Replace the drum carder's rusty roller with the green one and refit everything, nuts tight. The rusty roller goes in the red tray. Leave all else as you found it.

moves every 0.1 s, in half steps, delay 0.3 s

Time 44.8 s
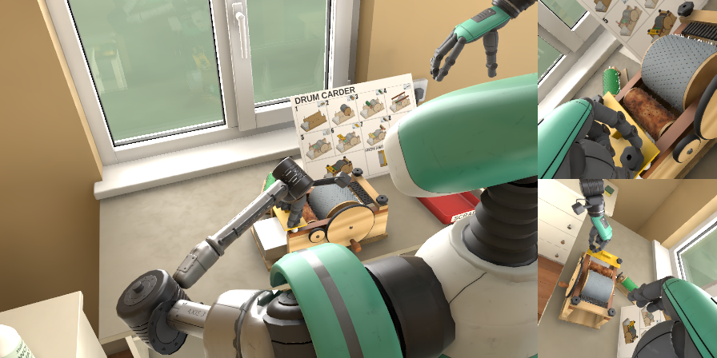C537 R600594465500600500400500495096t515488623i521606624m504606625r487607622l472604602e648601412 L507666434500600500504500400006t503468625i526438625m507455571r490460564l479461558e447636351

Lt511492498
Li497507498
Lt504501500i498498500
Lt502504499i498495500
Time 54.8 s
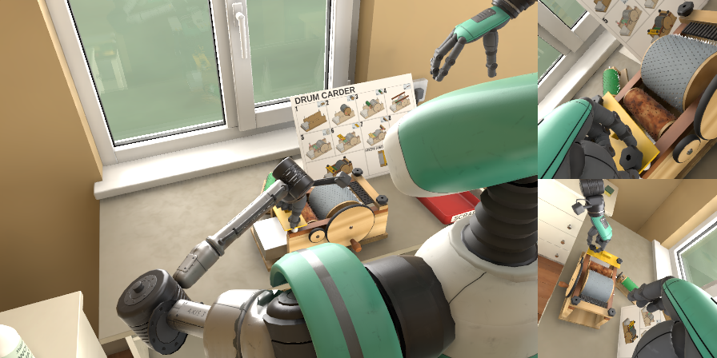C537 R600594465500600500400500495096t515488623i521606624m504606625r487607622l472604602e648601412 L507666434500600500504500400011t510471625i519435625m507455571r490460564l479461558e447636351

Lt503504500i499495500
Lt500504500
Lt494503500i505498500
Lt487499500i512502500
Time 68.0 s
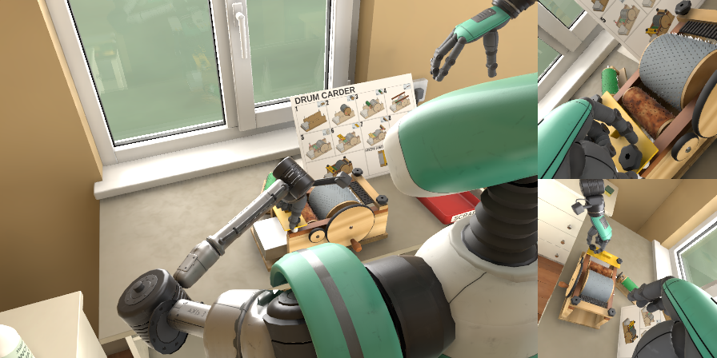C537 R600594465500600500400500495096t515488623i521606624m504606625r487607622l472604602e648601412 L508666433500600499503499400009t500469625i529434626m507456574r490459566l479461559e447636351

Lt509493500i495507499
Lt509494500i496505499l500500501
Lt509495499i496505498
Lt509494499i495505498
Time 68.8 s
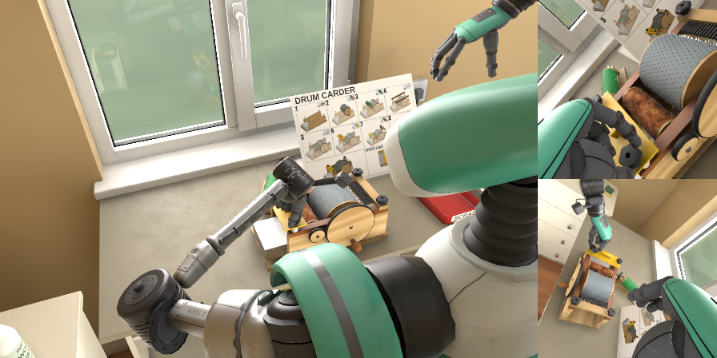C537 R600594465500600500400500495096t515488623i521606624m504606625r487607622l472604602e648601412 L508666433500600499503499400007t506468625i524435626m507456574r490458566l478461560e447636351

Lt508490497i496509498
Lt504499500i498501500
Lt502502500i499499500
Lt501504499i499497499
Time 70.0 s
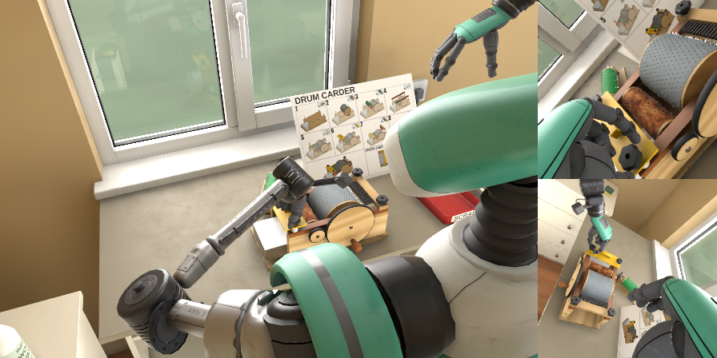C537 R600594465500600500400500495096t515488623i521606624m504606625r487607622l472604602e648601412 L508666433500600499503499400006t499467625i530436625m507456574r490458566l478461560e447636351

Lt509494500i496506499
Lt509495500i496505499
Lt509495499i495505498
Lt510494498i494505497
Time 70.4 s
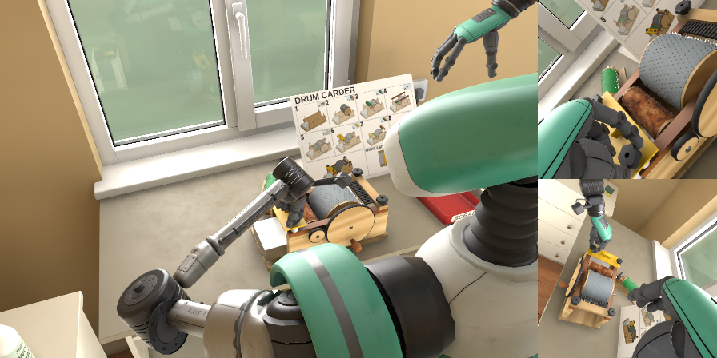C537 R600594465500600500400500495096t515488623i521606624m504606625r487607622l472604602e648601412 L508666433500600499503499400001t500464624i528440626m507456574r490458566l478461560e447636351

Lt510494498i493505497
Lt511493497i493506497
Lt511492497i494507497
Lt509491497i495508498
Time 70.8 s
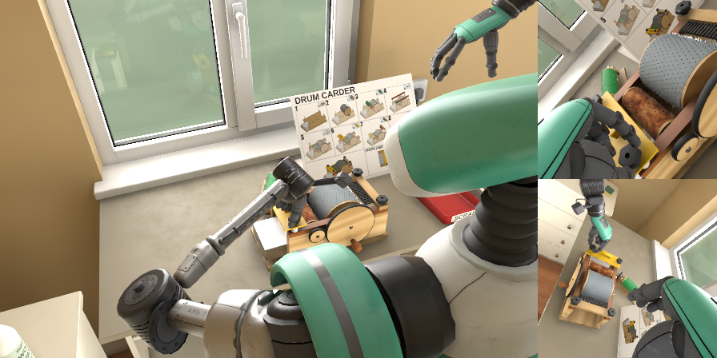C537 R600594465500600500400500495096t515488623i521606624m504606625r487607622l472604602e648601412 L508666433500600499503499400008t507469625i522434626m507456574r490458566l478461560e447636351

hold
Lt502500500i498500500
Lt501504500i500498500
Lt500504500i500498500
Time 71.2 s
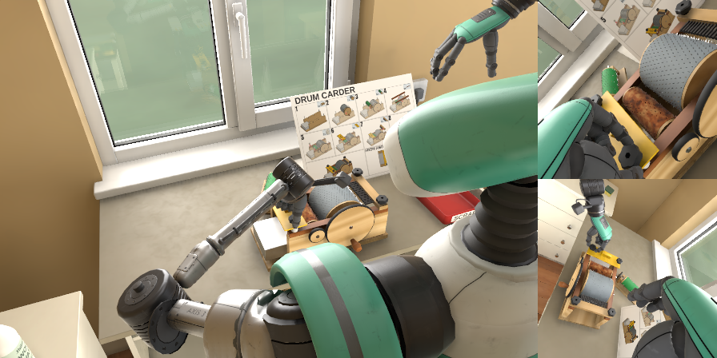C537 R600594465500600500400500495096t515488623i521606624m504606625r487607622l472604602e647601412 L507666433500600499503499400010t515469624i515432626m507456574r490458566l478461560e447636351

Lt495502500i505499500
Lt488498500i511502500
Lt484494500i514506500
Lt487492499i512507499
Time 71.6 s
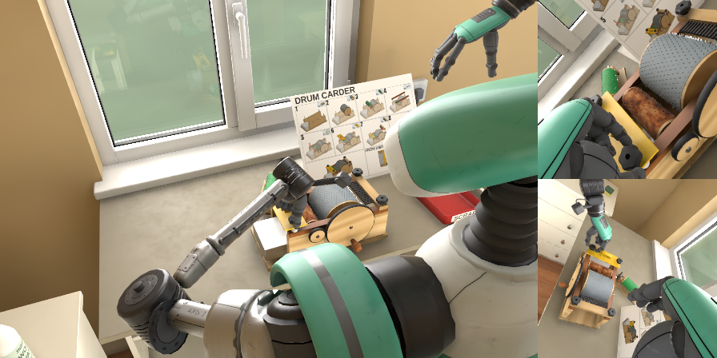C537 R600594465500600500400500495096t515488623i521606624m504606625r487607622l472604602e648601412 L508666433500600499503499400015t513473624i518430626m507456574r490458566l478461560e447636351

Lt495492500i505507499
Lt503491500i498508499
Lt507490499i494509498
Lt509493500
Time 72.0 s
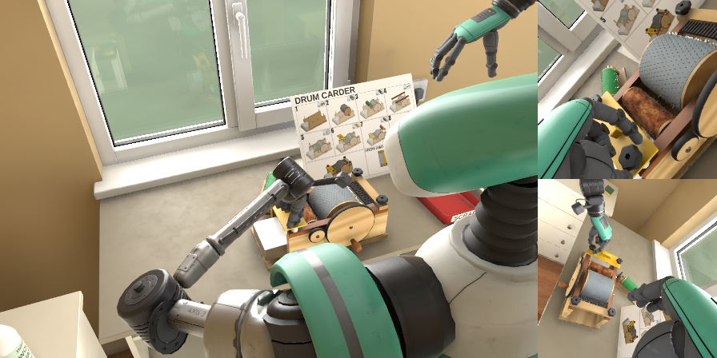C537 R600594465500600500400500495096t515488623i521606624m504606625r487607622l472604602e648601412 L508666433500600499503499400003t498465625i531438625m507456574r490458566l478461560e447636351

Li496505498
Lt509495499i496505498
Lt509494498i495505498
Lt510494498i494505498
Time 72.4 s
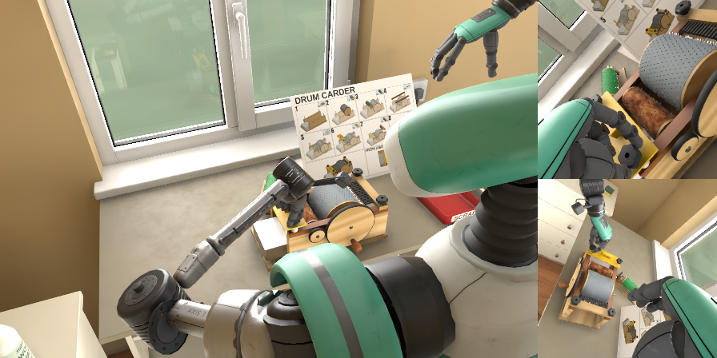C537 R600594465500600500400500495096t515488623i521606624m504606625r487607622l472604602e648601412 L508666433500600499503499400002t501465625i528439625m507456574r490458566l478461560e447636351

Lt510493498i493506498
Lt511492498i494507498
Lt510491497i494508497
Lt508490497
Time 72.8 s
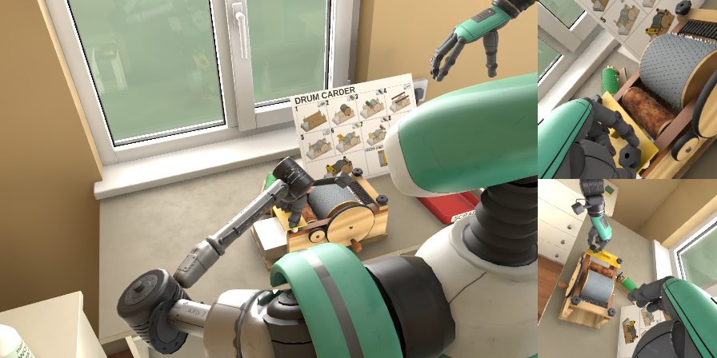C537 R600594465500600500400500495096t515488623i521606624m504606625r487607622l472604602e648601412 L508666433500600499503499400008t507469625i522435626m507456574r490458566l478461560e447636351

Lt503499499i497501499
Lt501502499i499498500
Lt500503499i499497500
Lt497502500i502498500
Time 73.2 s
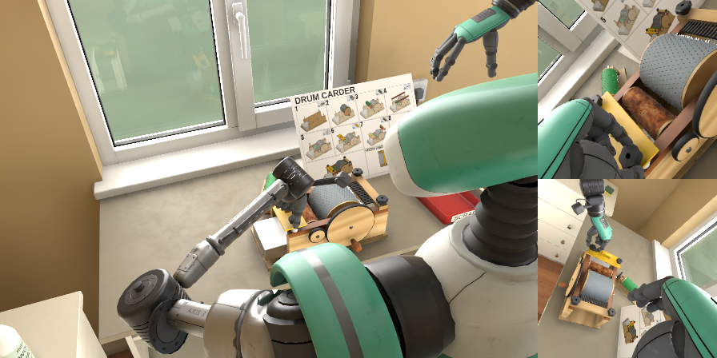C537 R600594465500600500400500495096t515488623i521606624m504606625r487607622l472604602e647601412 L507666433500600499503499400011t516470625i515432625m507456574r490458566l478461560e447636351

Lt491500500i509500500
Lt485496500i514504500
Lt485492500i514507500
Lt492492500i508508500
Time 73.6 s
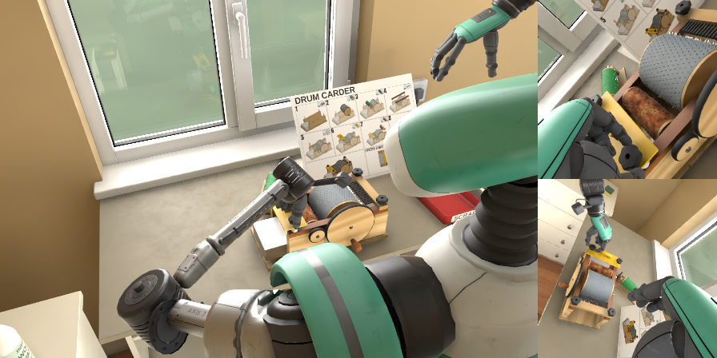C537 R600594465500600500400500495096t515488623i521606624m504606625r487607622l472604602e648601412 L508666433500600499503499400015t512473624i518429626m507456574r490458566l478461560e447636351

Lt500491500i500508499
Lt506490499i495509498
Lt508491499i494509498
Lt509494500i496506499
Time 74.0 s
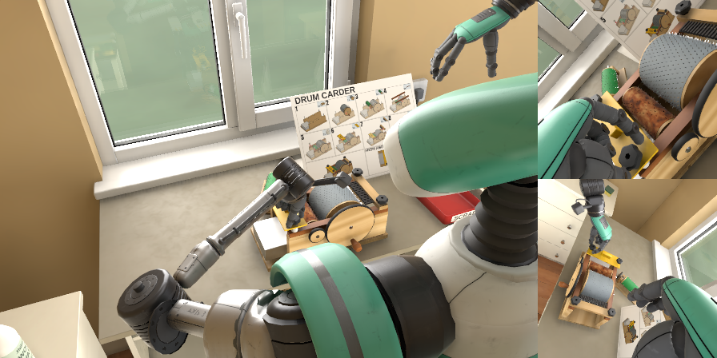C537 R600594465500600500400500495096t515488623i521606624m504606625r487607622l472604602e648601412 L508666433500600499503499400003t499465625i531438626m507456574r490458566l478461560e447636351

hold
Li497506498
hold
Lt507494499i496506498
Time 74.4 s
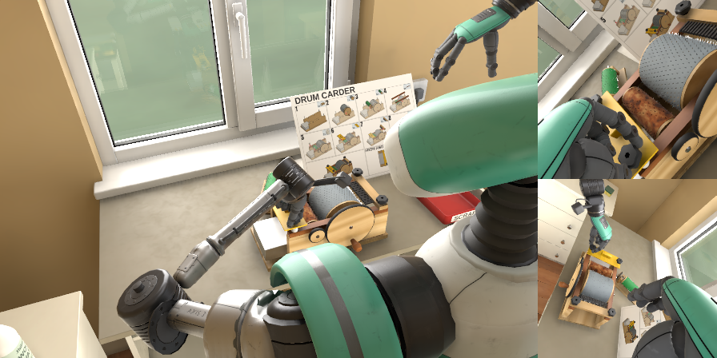C537 R600594465500600500400500495096t515488623i521606624m504606625r487607622l472604602e648601412 L508666433500600499503499400002t501465625i528439626m507456574r490458566l478461560e447636351

Lt508494499
hold
Li497506497
hold
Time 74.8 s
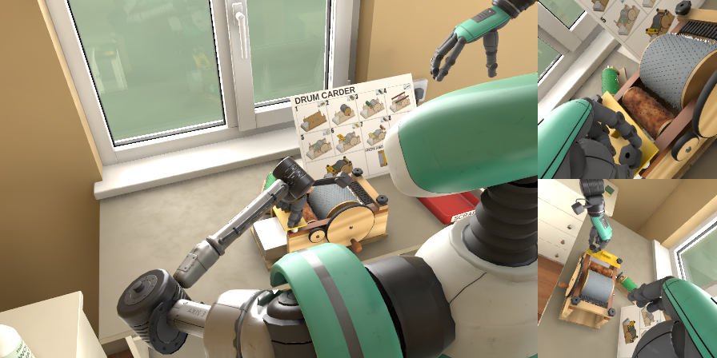C537 R600594465500600500400500495096t515488623i521606624m504606625r487607622l472604602e648601412 L508666433500600499503499400005t503466625i526437626m507456574r490458566l478461560e447636351

Lt503492498i499506498
Lt499498499i501501499
Lt497501499i503498500
Lt499503500i501497500
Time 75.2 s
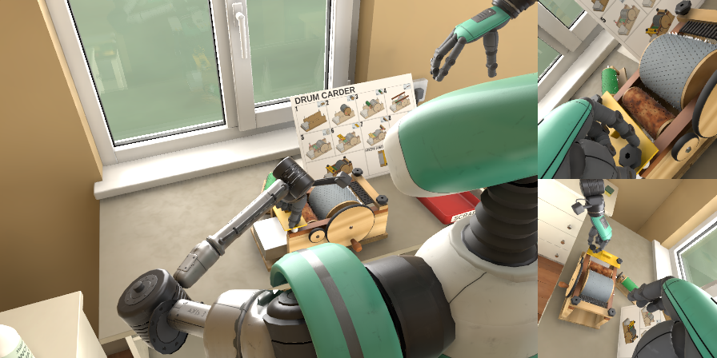C537 R600594465500600500400500495096t515488623i521606624m504606625r487607622l472604602e648601412 L508666433500600499503499400006t504467625i525436626m507456574r490458566l478461560e447636351

Lt503504500i497496500
Lt508504500i492495500
Lt511504500i490496500
Lt499500500i501501500
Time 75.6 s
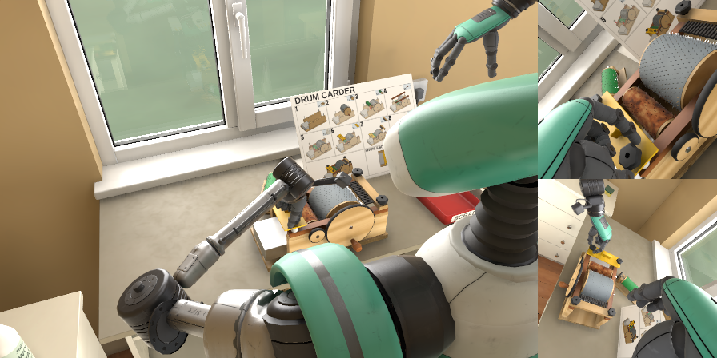C537 R600594465500600500400500495096t515488623i521606624m504606625r487607622l472604602e648601412 L508666433500600499503499400010t503470625i526433625m507456574r490458566l478461560e447636351

Lt501502500i498501500
Lt505503500i497501500m499501500r500501500
Lt507503500i494500500
Lt504493500i497501500r500501500
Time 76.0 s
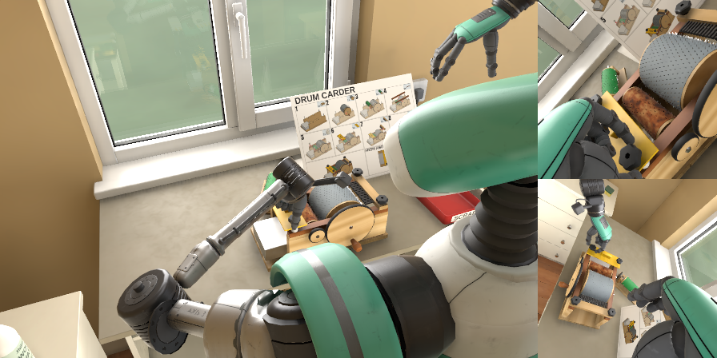C537 R600594465500600500400500495096t515488623i521606624m504606625r487607622l472604602e648601412 L508666433500600499503499400014t508472625i521431626m507456574r490458566l478461560e447636351

Lt501493500i499505500
Lt500494500i499506500
Lt500497499i500503499
Lt501493498i501507498m500500499r500500498l501500498
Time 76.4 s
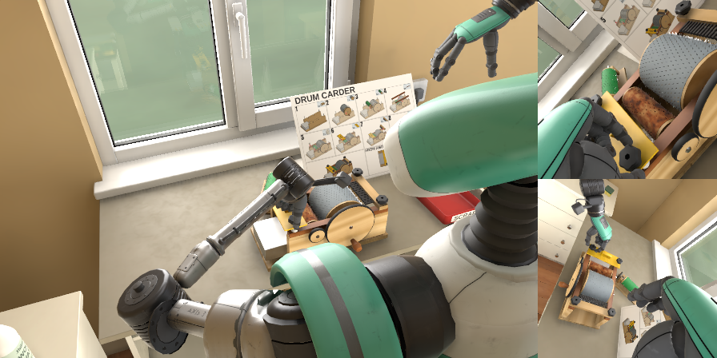C537 R600594465500600500400500495096t515488623i521606624m504606625r487607622l472604602e648601412 L508666433500600499503499400011t515470625i515431626m506457574r490460566l478461560e447636351

Lt501488496i502511496m500500497r500500497
Lt501487496i502512497r500500497l501500497
Lm500500497r500500497
Lm500500497r500500497l501500497
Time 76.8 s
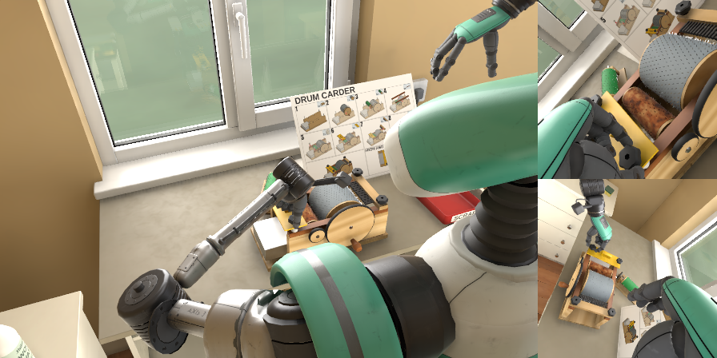C537 R600594465500600500400500495096t515488623i521606624m504606625r487607622l472604602e648601412 L508666433500600499503499400010t515470625i515432625m506456573r490460565l479461559e447636351

Li501512497m500500497r500500497
Lt501489497m500500497r500500497l500500498
Lm500500497r500500497l500500498
L500496500
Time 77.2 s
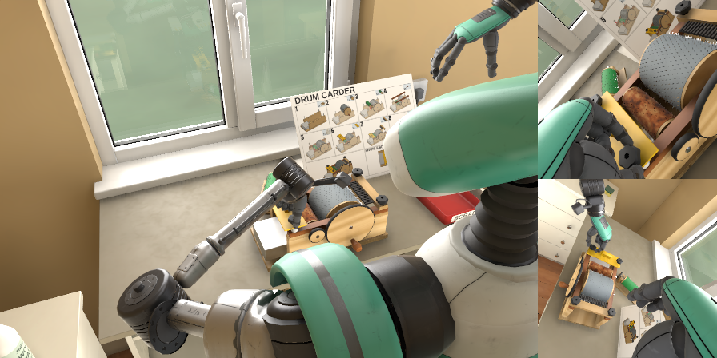C537 R600594465500600500400500495096t515488623i521606624m504606625r487607622l472604602e648601412 L508666433500600499503499400010t515469624i516432625m506456569r490460561l479461555e447636351

Lm500500497r500499498l500499498
L500496500
L500496500
L500494498m500499498r499499499l500499499
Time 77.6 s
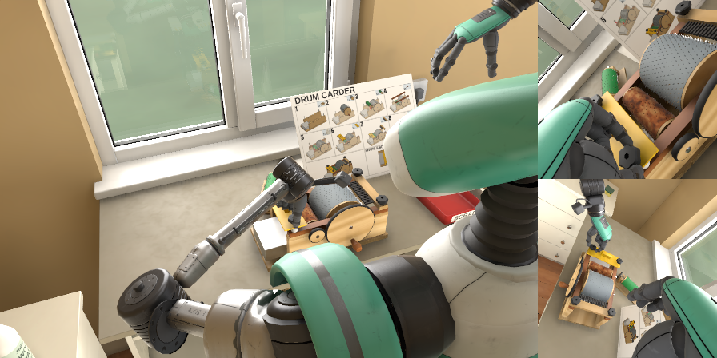C537 R600594465500600500400500495096t515488623i521606624m504606625r487607622l472604602e648601412 L508666433500600499503499400010t515469624i515432625m506456565r490460558l479460553e447636351

L500494498
L500492500
L500490500r500499499l500499499
L500488500
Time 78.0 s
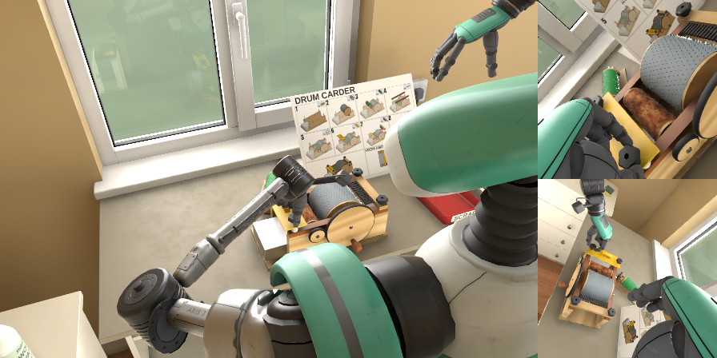C537 R600594465500600500400500495096t515488623i521606624m504606625r487607622l472604602e647601412 L508665433500600499503499400010t515469624i515432625m506455563r490459557l478459552e447636352

L500490500
hold
hold
L498488501500498500500
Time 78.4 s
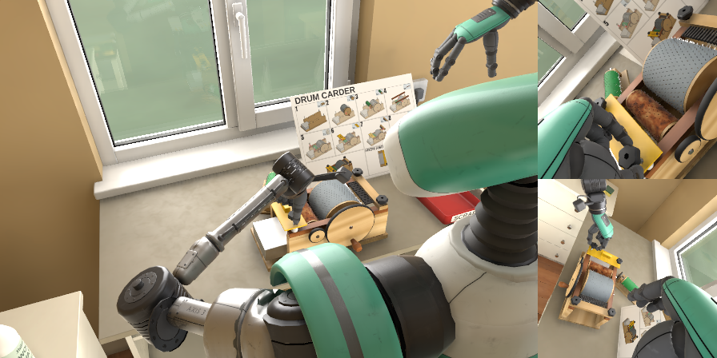C537 R600594465500600500400500495096t515488623i521606624m504606625r487607622l472604602e648601412 L508663433500600499503499400010t515469624i515432625m506455562r490458556l478458551e447635352

L493476504
L484476514500498500500
L471484525500496500500
L457490538500496500500
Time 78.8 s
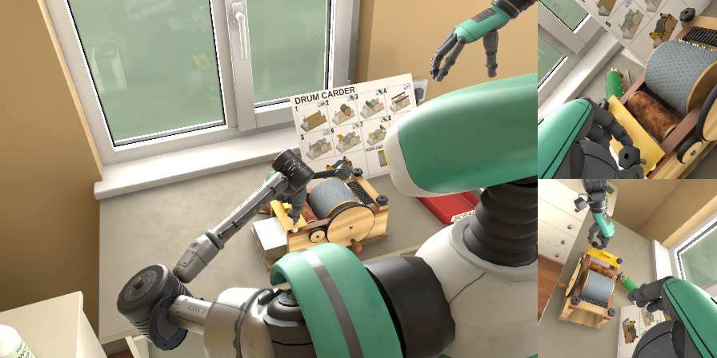C537 R600594465500600500400500495096t515488623i521606624m504606625r487607622l472604602e648601412 L507660434500600499504499400010t515469624i515432625m506455562r490458556l478458551e447634353

L446494550500494500500
L436496558500492500500
L430498564502492500500
L427500566502492500500
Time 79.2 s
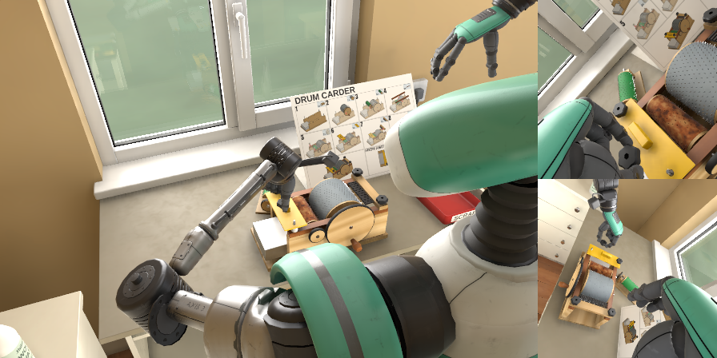C537 R600594465500600500400500495096t515488623i521606624m504606625r487607622l472604602e648601412 L498658442500600499507499400010t515469624i515432625m506455562r490458556l478458551e447632354

L427500566502492500500e509484521
L427506566502492500500e512484526
L432514563502492500500
L436524558501492502500
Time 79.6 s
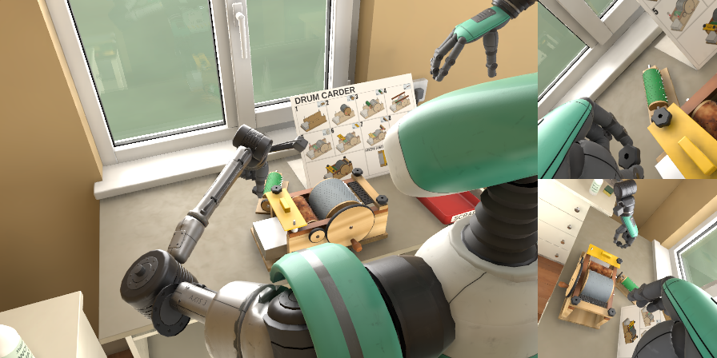C537 R600594465500600500400500495096t515488623i521606624m504606625r487607622l472604602e648601412 L482658457500600499514499401010t515469624i515432625m506455562r490458556l478458551e449630358

L441532553501492502500
L451546545502492500500
L459556539502492500500
L465568530502492500500
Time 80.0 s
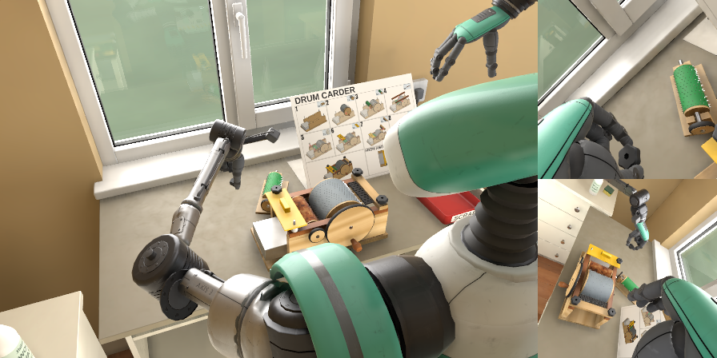C537 R600594465500600500400500495096t515488623i521606624m504606625r487607622l472604602e647601412 L468663470500600498519498402010t515469624i515432625m506455562r490458556l478458551e454628364

L473578524501492502500
L481584518501492502500
L489584512501494502500
L495572505502494500500
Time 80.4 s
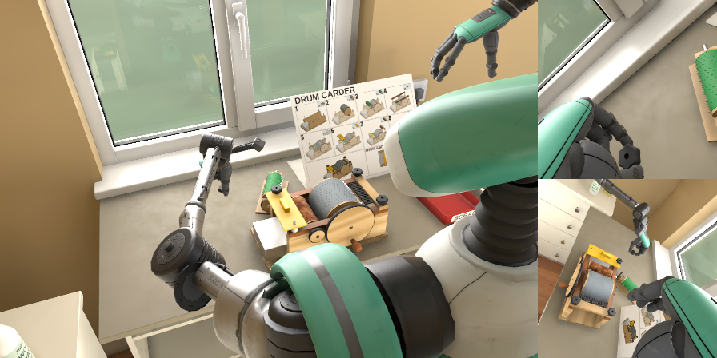C537 R600594465500600500400500495096t515488623i521606624m504606625r487607622l472604602e647601412 L460677477500600498525498403010t515469624i515432625m506455562r490458556l478458551e460631369

L500558502502496500500
L500540500
L500526498
L500514498
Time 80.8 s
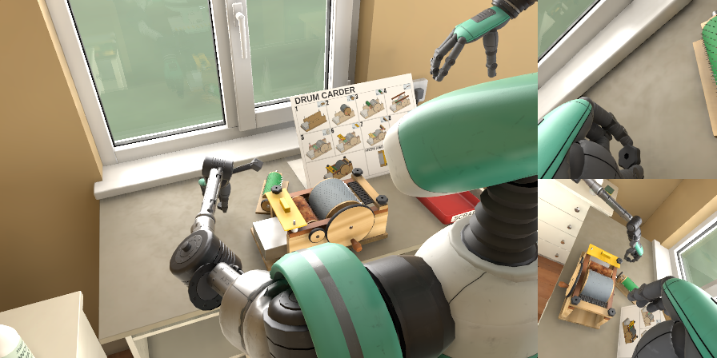C537 R600594465500600500400500495096t515488623i521606624m504606625r487607622l472604602e647602412 L459693479500600499529499404010t515469624i515432625m506455562r490458556l478458551e465635371

hold
hold
hold
L500500500
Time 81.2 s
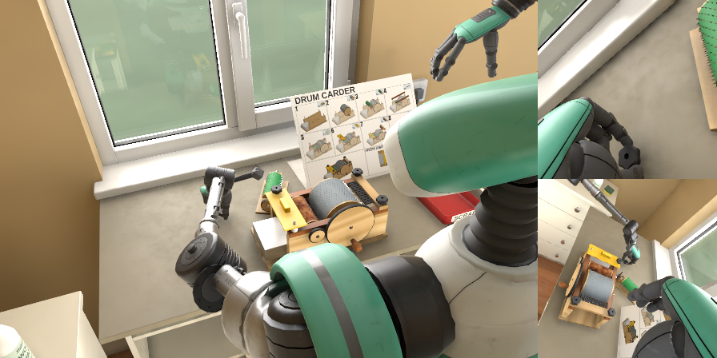C537 R600594465500600500400500495096t515488623i521606624m504606625r487607622l472604602e647601412 L459696479500600499529499404010t515469624i515432625m506455562r490458556l478458551e466636371

L500506500
L502510500
L500510500
L500510500
L500510500
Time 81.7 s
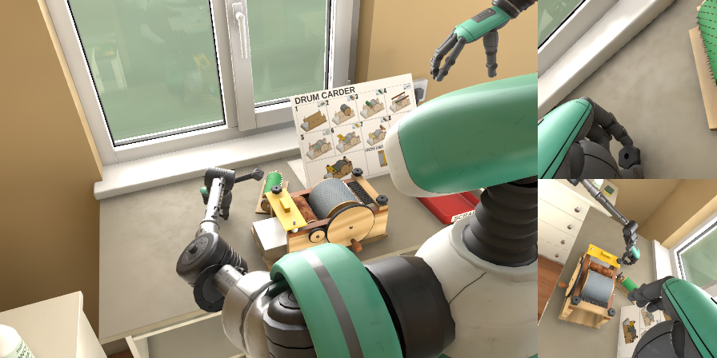C537 R600594465500600500400500495096t515488623i521606624m504606625r487607622l472604602e647602412 L459698479500600499529499404010t515469624i515432625m506455562r490458556l478458551e467636372

L500500500
hold
hold
hold
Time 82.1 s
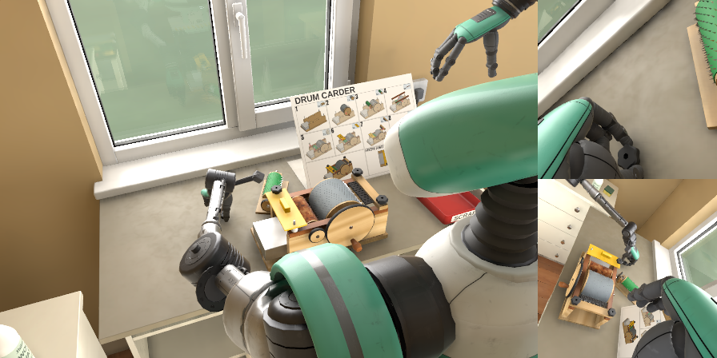C537 R600594465500600500400500495096t515488623i521606624m504606625r487607622l472604602e647601412 L459699479500600499529500404010t515469624i515432625m506455562r490458556l478458551e468637372

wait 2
Lr500499500
Lt500495499i500506499
Lt500501500i500499500r500501500
Lr500501500
Lt500501500i500498500
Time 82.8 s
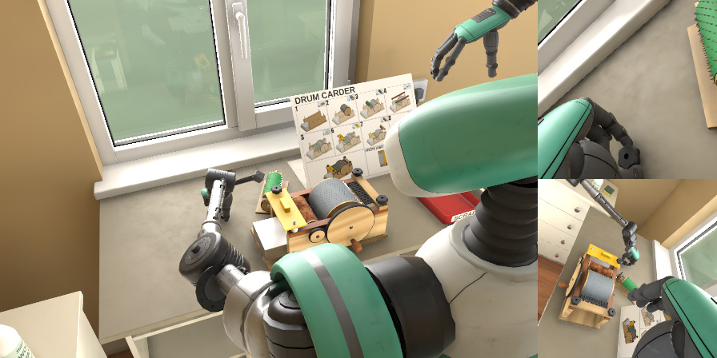C537 R600594465500600500400500495096t515488623i521606624m504606625r487607622l472604602e647602412 L459699479500600499529499404010t515469624i515432625m506455562r490457556l478458551e468637372

Lt500502500i500498500
L500498498t500503500i500497500
Lt500507500i500496500m500501505r500502502l500501501
Li500498500m500502507r500501506l501502505
Li500501500m500501509r500501505l500502503
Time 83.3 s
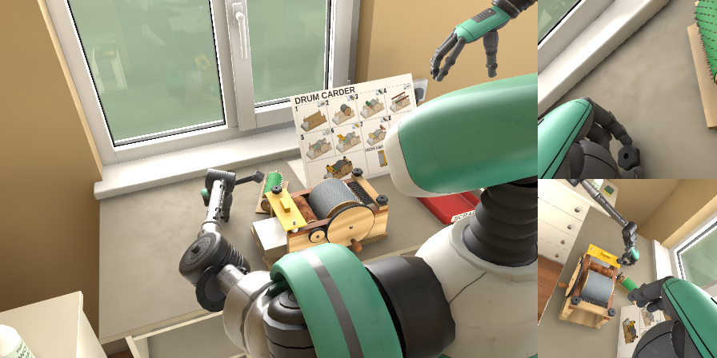C537 R600594465500600500400500495096t515488623i521606624m504606625r487607622l472604602e647602412 L459699479500600499529499404014t514472624i515429625m506455562r490458556l478458551e468637372

Lt501502500m500500506l501502505
Li500501500m500499504r500500502l501501504
Lr500500502
Lm500500502r500500502
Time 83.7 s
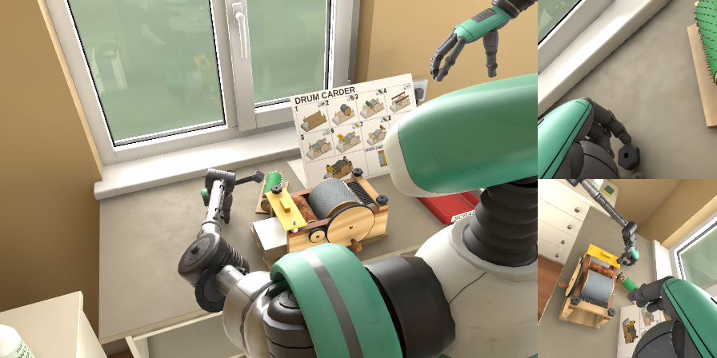C537 R600594465500600500400500495096t515488623i521606624m504606625r487607622l472604602e647601412 L459699479500600499529499404020t514478624i515427625m506457571r490460561l478460554e467637372

Lr500500502l500500502
Lm500500501r500500502
Lr500500502
hold
L500490500
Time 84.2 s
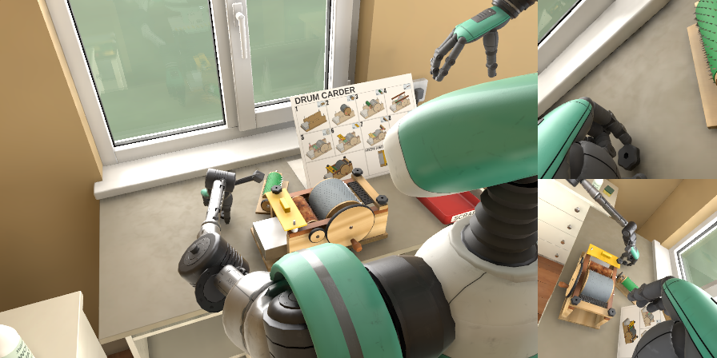C537 R600594465500600500400500495096t515488623i521606624m504606625r487607622l472604602e647601412 L459699479500600499529499404021t515479625i515428625m506457574r490460565l479461560e467637372

L500476500
L504462499
L512456495500504500500
L525452490500508500500
L539448483500510500500
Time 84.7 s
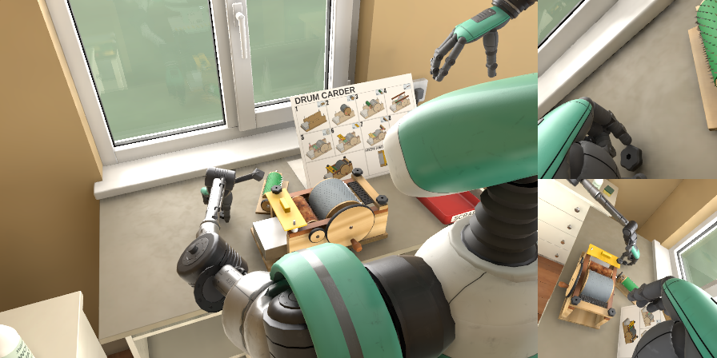C537 R600594465500600500400500495096t515488623i521606624m504606625r487607622l472604602e647602412 L459695479500600499529499404021t515479625i515428625m506457574r490460566l479461560e466636371

L553442479500510500500
L564438475500512500500
L569438474499514498500
L569438472499514498500
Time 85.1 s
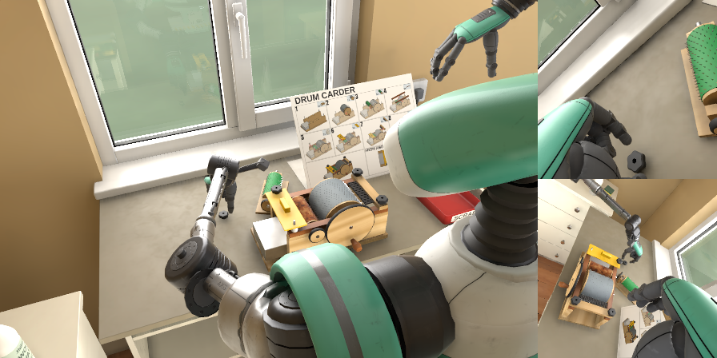C537 R600594465500600500400500495096t515488623i521606624m504606625r487607622l472604602e647602412 L466685476499600500524500403021t515479625i515428625m506457574r490460566l479461560e460636367

L571438473498514500500e490486499
L567442474498512500500e493482502
L557448478499510498500
L548456481499510498500
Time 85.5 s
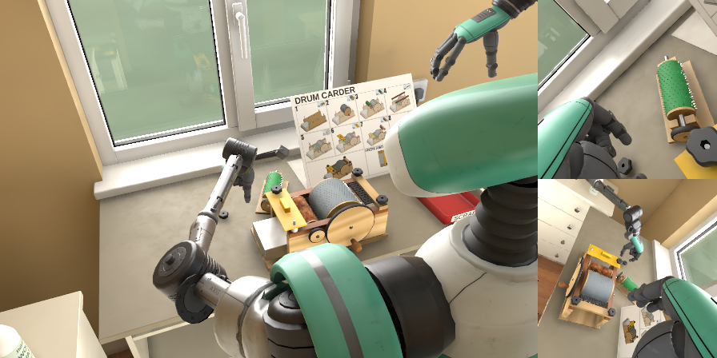C537 R600594465500600500400500495096t515488623i521606624m504606625r487607622l472604602e647602412 L480671470499600500514500401021t515479625i515428625m506457574r490460566l479461560e457634365

L538468487500508500500
L527476492500506500500
L514488493
L505496497
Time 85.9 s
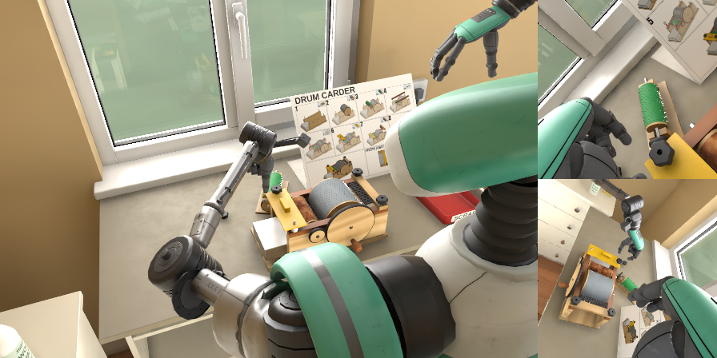C537 R600594465500600500400500495096t515488623i521606624m504606625r487607622l472604602e648601412 L492661465500600500506500400021t515479625i515428625m506457574r490460566l479461560e457632366

hold
hold
L510506501
L518516503
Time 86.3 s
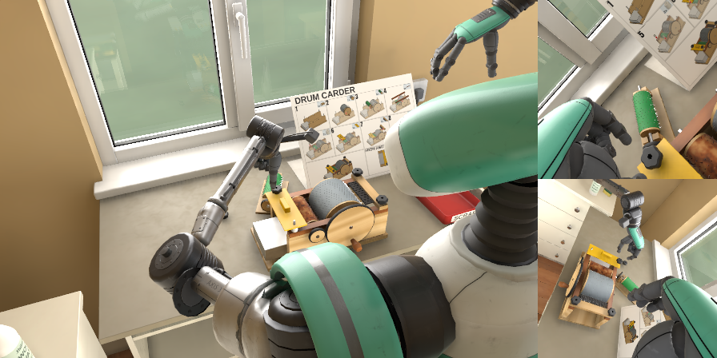C537 R600594465500600500400500495096t515488623i521606624m504606625r487607622l472604602e648601412 L495658464500600500504500400021t515479625i515428625m506457574r490460566l479461560e457631367

L516526502
L508528502
L502526500
L500520500
